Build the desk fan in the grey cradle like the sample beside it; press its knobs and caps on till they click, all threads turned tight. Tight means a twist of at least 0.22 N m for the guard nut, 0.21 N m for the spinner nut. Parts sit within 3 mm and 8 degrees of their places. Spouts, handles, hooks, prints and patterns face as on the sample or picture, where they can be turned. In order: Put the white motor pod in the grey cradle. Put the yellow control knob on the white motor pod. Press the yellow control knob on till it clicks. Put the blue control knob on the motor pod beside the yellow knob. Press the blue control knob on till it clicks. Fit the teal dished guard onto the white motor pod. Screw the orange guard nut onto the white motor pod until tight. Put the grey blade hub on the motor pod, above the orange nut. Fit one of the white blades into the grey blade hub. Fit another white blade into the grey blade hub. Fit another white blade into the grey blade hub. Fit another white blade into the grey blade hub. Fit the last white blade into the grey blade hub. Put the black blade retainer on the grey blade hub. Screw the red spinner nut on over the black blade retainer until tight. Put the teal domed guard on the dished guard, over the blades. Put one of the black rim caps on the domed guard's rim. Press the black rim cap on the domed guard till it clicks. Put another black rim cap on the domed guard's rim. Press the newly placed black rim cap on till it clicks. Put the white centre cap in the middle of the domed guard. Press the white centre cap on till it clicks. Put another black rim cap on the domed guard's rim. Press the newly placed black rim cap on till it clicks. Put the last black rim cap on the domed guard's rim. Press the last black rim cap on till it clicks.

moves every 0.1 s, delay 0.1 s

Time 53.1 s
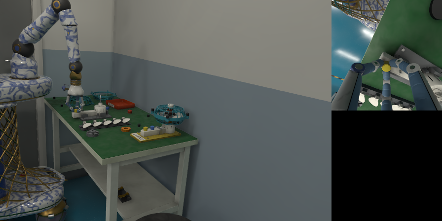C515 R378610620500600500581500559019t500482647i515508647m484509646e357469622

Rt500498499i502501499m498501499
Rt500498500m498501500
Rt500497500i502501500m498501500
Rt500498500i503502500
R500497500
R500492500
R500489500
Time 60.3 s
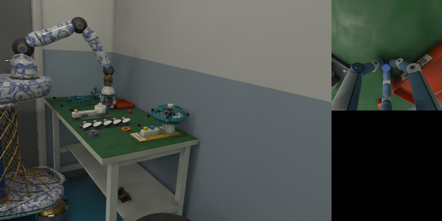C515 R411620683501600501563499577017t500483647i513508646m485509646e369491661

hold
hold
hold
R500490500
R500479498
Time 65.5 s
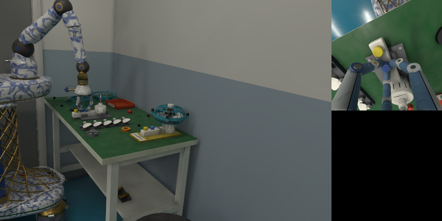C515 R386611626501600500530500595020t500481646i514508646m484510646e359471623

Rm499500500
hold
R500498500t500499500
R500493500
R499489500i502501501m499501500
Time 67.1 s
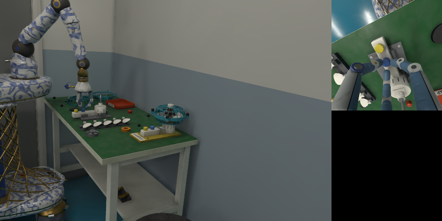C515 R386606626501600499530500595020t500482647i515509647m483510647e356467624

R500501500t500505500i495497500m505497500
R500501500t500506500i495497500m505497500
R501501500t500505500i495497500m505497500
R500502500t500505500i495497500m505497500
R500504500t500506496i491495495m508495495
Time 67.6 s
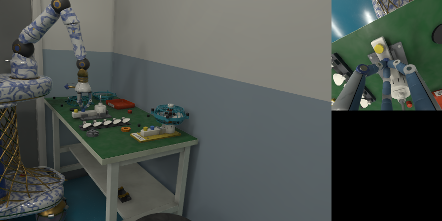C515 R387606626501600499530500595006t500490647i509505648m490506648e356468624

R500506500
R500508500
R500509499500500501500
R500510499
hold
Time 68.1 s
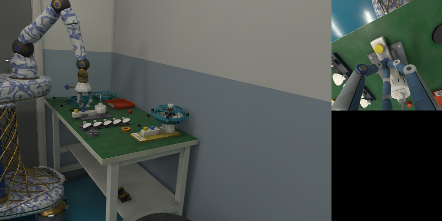C515 R387607626501600500530500595006t500490646i509505647m489506647e357468624

hold
R500495500t500500501i497498499m503499499
R500479500t500472507i522513506m478513506
R500461501t500441506i554531505m447531505
R500451503t500437498i559534498m442533498
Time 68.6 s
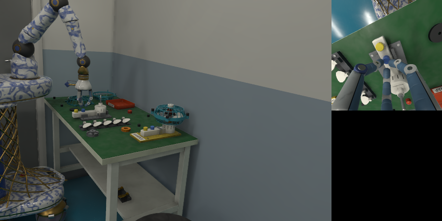C515 R387601626500600500530500595032t500474652i519511651m479512651e354465624

R501455513t500456493
R503465526i519511493m481511494
R504480543
R505493555500501500500
R504503561t500500499
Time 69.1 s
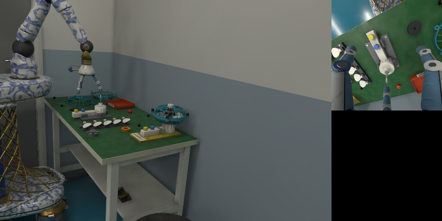C515 R389582644500600499531501595142t500417647i570541647m429541647e340455632

R504507562501501500500
R503509562501501500500
R502509562501501500500
R501509562501501500500
R500509562501501500500
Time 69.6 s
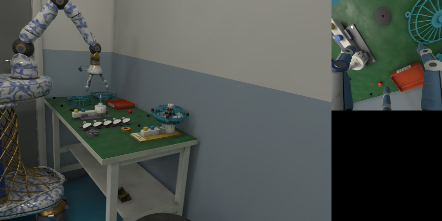C515 R391587678500600499533501594142t500418646i570541646m428541647e347462649

R500509561501501499500
R499510562501502499500
R498510562
R497510561501501500500
R496511562501501500500
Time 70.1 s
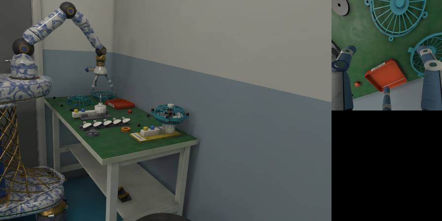C515 R391592709500600499535501594142t500418646i570541646m428541647e351471665

R495513561
R494517559501501499500
R494520556
R494521548501501499500
R496519537
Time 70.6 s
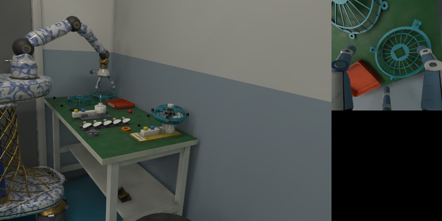C515 R389601742500600499537501593142t500418646i570541646m428541647e351489685

R498513523
R499508513
R499504506501500500500
R500501501
hold
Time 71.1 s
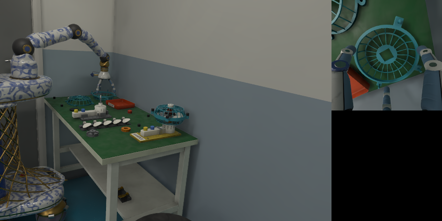C515 R388606751500600500537500593142t500418646i570541646m428541647e351501693

hold
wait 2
Rt500499499i502501499m499501499
Rt500491496i508505496m493504496
Rt500482489i517510489m484509489
Rt500478484i521512485m479512485
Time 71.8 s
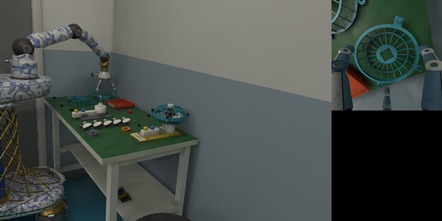C515 R388606751500600500537500593142t500412643i575544644m425544644e351501692

R500500500t500483486i517510486m483510486
hold
hold
hold
hold
R500507500
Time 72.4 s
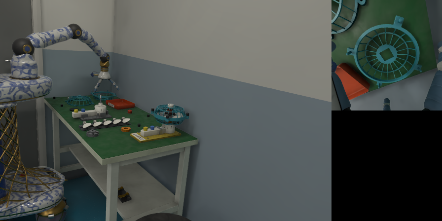C515 R388606751500600500537500593142t500391627i595555629m405555629e351501692

R500514500500501500500
R500516500
R500515500501500500500
R500512500
R499508500
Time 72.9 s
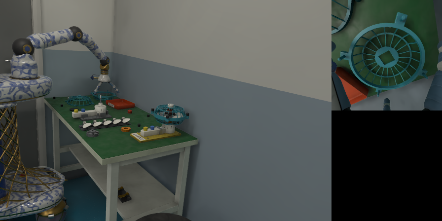C515 R388613751500600501538499593142t500391627i595555629m405555629e351505694

hold
hold
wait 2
Rt500503502i497498502m503498502
Rt500508507i492495506m508495506
Rt500512510i489493509m511493509
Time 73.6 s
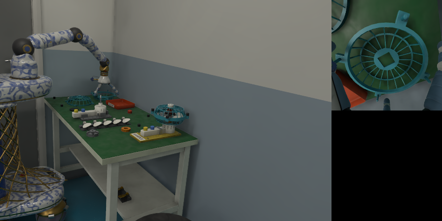C515 R388615751500600501538499593142t500392628i594554630m406555630e352506694

Rt500512509i489494508m511494508
Rt500513509i491495507m509495507
Rt500511507i491495506m509495506
Rt500500499i496497503m504498503
R501501500t500505502i488492506m512493506
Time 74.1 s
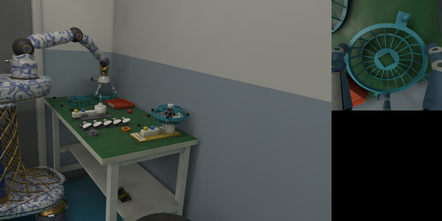C515 R388614751500600501538499593142t500406640i582548639m418548639e352506694

Rt500512505i479487509m520488509
Rt500516506i476487509m523487509
hold
Rt500515506i477488509
hold
Rt500515507m521487509
hold
R500500499
R500492499
R501481496
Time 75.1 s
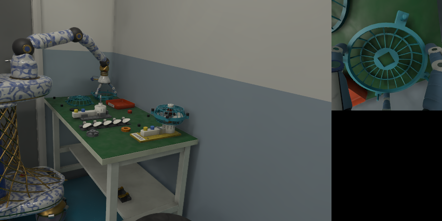C515 R388614751500600501538499593142t500406639i581546640m419546640e352505693

R503471485
R506465472
R509467459
R511474449499501500500
R512478444
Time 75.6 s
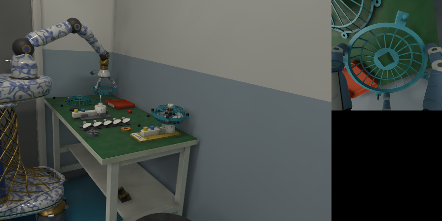C515 R391599737500600502538498592142t500406639i581546640m419546640e352485681

R513480443
R513481443499501501500t500516506i478487509m520488508
R512482443
R512481443
R513481443
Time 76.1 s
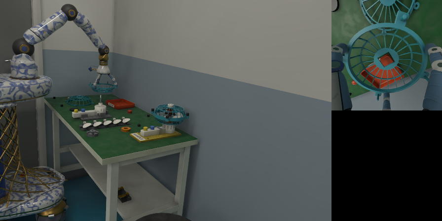C515 R396588706500600501539499592142t500406639i581546640m419546640e351470662

R513481443499501500500
R513481443
R512482444
R512482443499501501500
R512482444
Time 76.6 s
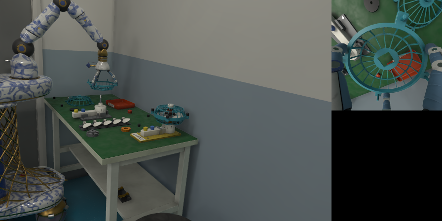C515 R402579677501600501540499592142t500406638i581546640m419546640e348462647

R513483445
R512490448
R511499452499501500500
R508516465
R505531480
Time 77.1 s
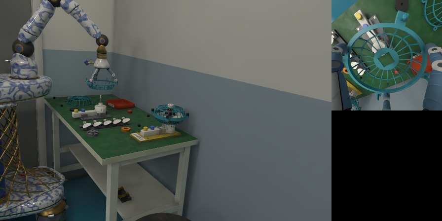C515 R407573648500600500541500591142t500406638i581546640m419546640e345458634

R502537491t500517507m520489508
R500535498
R500525500
R500515500
R499506500
